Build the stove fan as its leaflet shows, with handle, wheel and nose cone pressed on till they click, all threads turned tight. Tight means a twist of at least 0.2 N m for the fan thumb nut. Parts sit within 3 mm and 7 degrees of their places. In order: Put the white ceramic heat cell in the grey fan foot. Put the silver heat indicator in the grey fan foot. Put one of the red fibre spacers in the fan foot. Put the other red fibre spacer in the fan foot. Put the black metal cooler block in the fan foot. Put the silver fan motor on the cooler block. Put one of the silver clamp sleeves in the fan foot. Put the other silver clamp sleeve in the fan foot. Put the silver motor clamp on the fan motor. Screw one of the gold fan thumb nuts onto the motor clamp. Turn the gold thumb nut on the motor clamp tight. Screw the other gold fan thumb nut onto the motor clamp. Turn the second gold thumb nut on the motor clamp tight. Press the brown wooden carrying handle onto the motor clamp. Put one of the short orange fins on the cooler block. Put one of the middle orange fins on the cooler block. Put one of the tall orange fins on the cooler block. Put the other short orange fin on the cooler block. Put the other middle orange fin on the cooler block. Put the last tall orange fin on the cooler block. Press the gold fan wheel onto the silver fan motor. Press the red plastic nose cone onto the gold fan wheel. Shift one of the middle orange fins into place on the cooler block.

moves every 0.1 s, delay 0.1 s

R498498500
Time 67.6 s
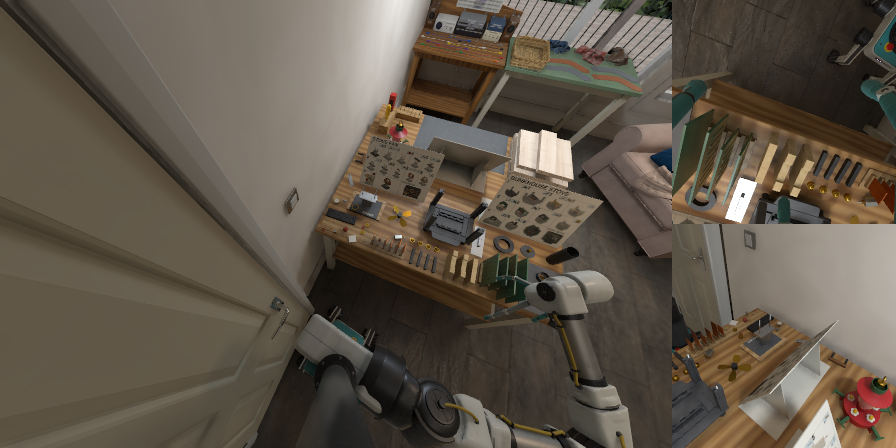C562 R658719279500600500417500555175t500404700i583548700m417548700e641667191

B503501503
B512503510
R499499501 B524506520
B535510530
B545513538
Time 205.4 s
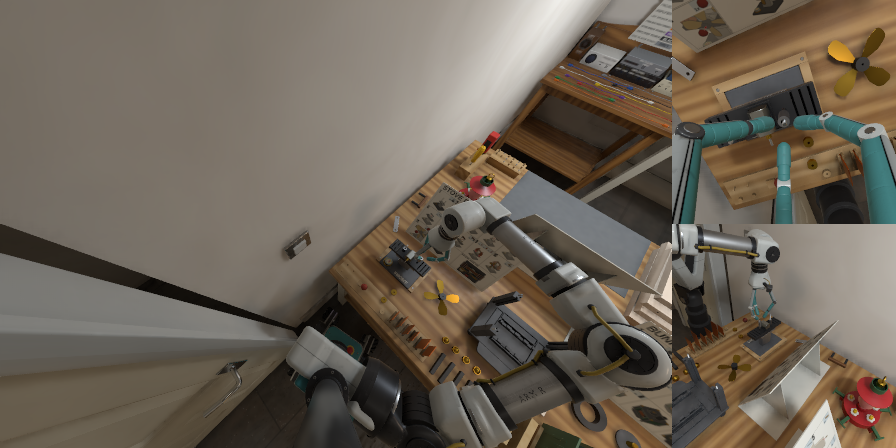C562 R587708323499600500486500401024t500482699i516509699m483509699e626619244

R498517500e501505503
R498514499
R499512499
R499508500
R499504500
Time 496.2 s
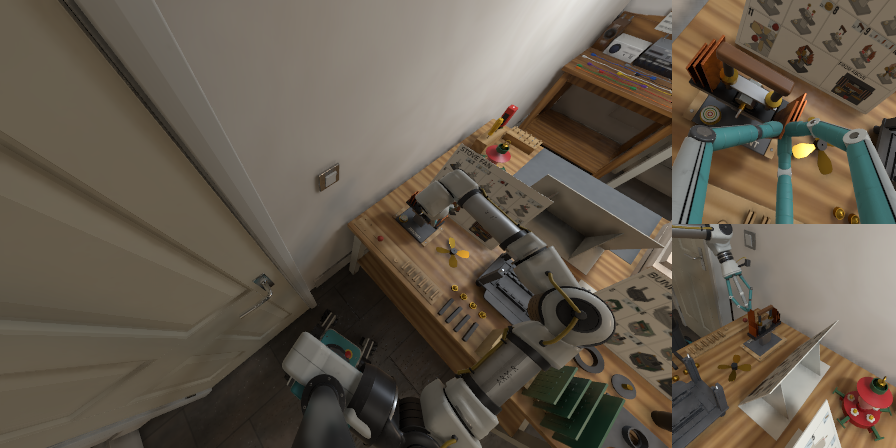C562 R605695362546582534560499420000t500492698i504503699m496503699e611618260

R510503510
R507504507
R503503504501500499500
hold
hold
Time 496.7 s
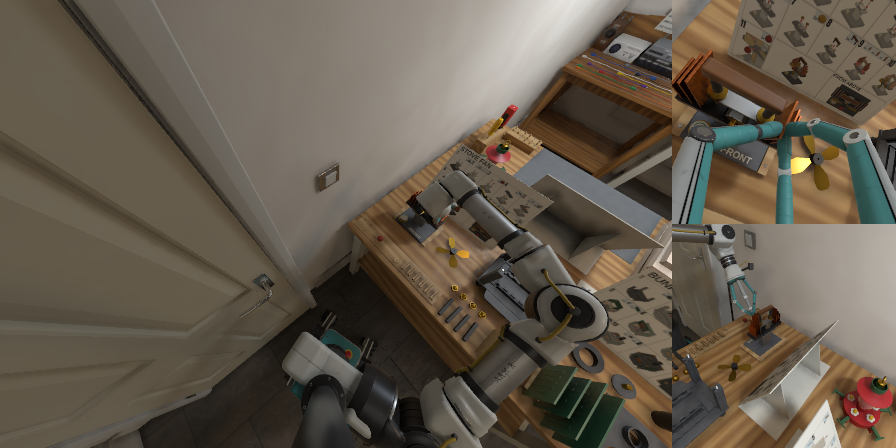C562 R609696365548580535560499420000t500492698i504503699m496503699e611619261

hold
R498499500500501499500
R498500500500501498500
R498501500
R498502500
R498502500
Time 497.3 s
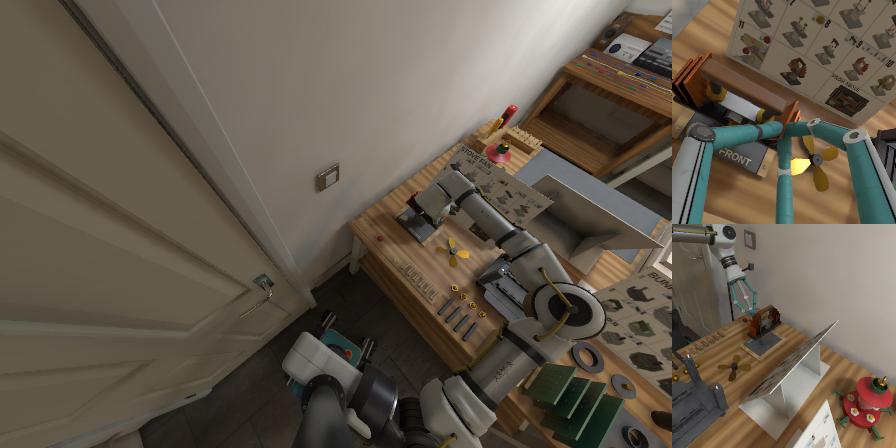C562 R609697366550579535560498420000t500492698i504503699m496503699e611619262

R497502499
R496501499499500500500
R496500498499500501500
R500499500497500503500
R503499503496500506500
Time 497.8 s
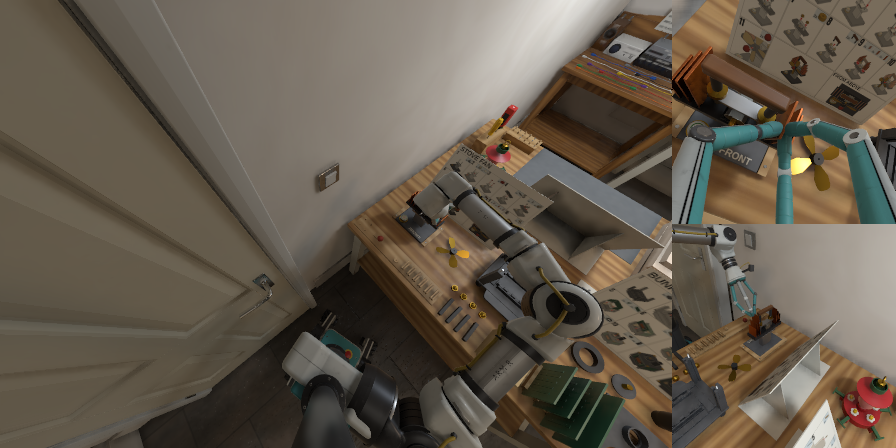C562 R608698365549580534560497420000t500492698i504503699m496503699e611620262

R505500505495500506500
R504501505496500506500
R502501504497500504500
R501501503498500503500
R501500501
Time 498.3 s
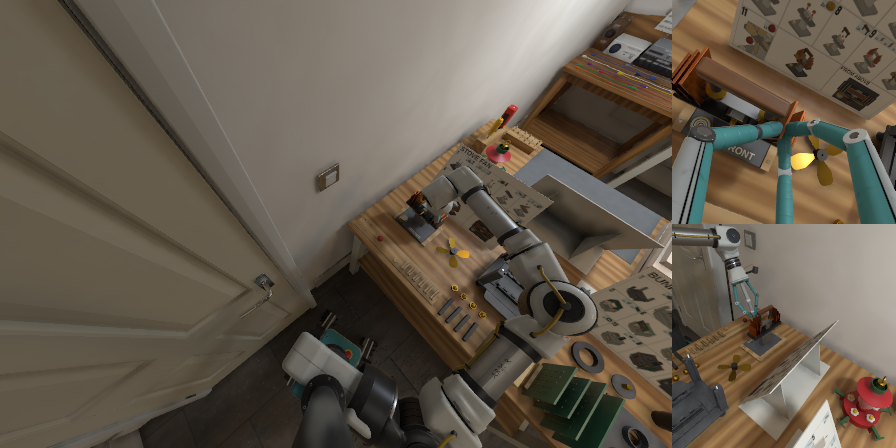C562 R610699367543585529560498420000t500492698i504503699m496503699e611623263

R500499499
hold
hold
hold
hold
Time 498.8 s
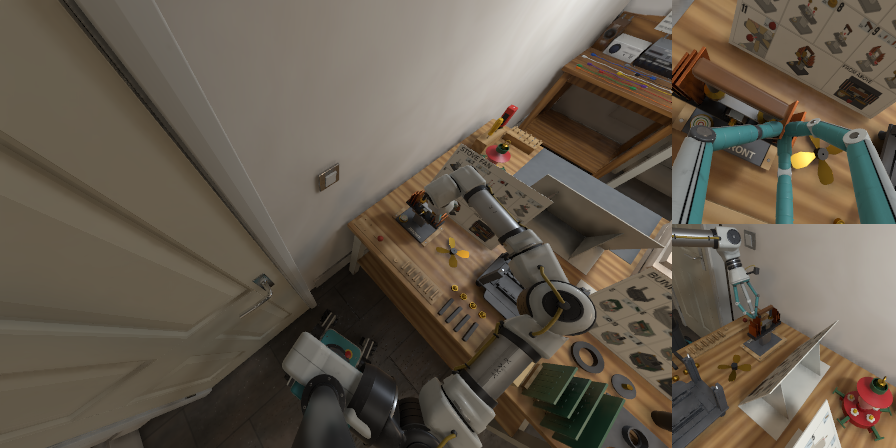C562 R611699367542586529560498420000t500492698i504503699m496503699e612623263

Rt500508498i490494496m510494496
Rt500501500i500500501m500500501
Rt500499500i501500500m499500500
R499500499t500499499i501501499m499500499
Rt500498499i501500499m498500499
Rt500498500i502501500m498501500
Rt500497500i502501500m497501500
